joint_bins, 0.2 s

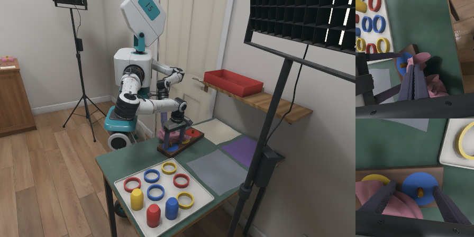R joints 99 93 -117 133 -98 76 99, 273 -353 43, -4 7 -100, -85 -53 0, 90. L joints 74 -15 -93 103 56 -66 -35, 223 -275 102, 5 -57 -82, -40 74 -54, 2. Torso joints 334. Base. Camera 148 -1281 723, 13 87 -48, 99 -10 8

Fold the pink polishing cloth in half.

128 128 128 128 128 128 128 179 134 128 137 131 135 119 132 1 128 128 128 128
